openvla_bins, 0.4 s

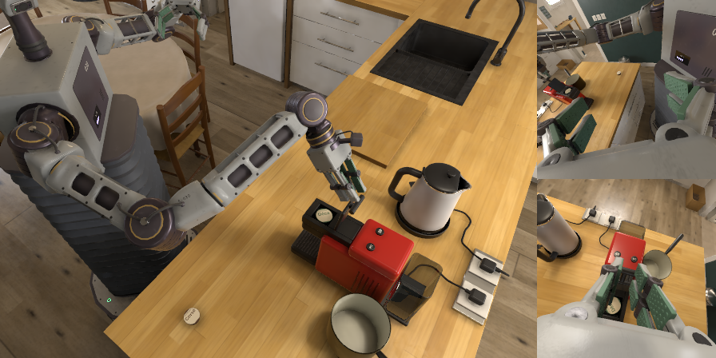R 198 27 847, 51 77 38, -58 63 -51, 22. L -260 -422 1036, -9 99 -13, -99 -8 8, 112. Camera 1041, 0 -64 -77

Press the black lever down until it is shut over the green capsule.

159 145 113 122 133 125 49 128 128 128 128 128 128 255
